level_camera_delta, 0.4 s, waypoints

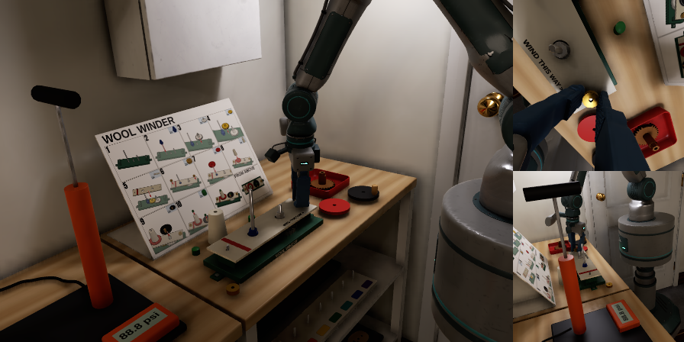R 81 455 957, -2 99 12, -7 -12 99, 24. Base. Camera 517, -2 37 93, 100 6 0

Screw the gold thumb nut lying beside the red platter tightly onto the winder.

R500500500500500500510 B501500500
